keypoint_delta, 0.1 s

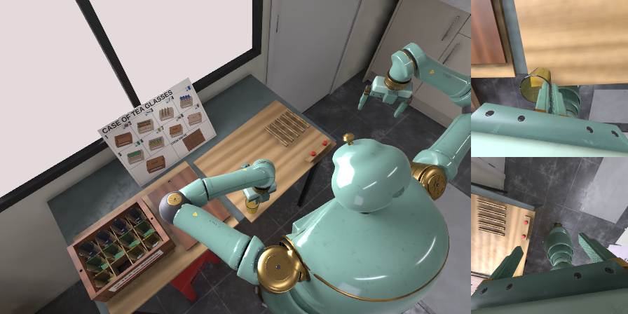R 463 749 638, -1 100 1, 95 1 -32, 110. L 38 982 405, -6 100 -3, 91 7 41, 5. Base. Camera 1066, -4 85 52, 100 5 0

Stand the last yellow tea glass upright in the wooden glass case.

L501491501495499497504500501 B500500500
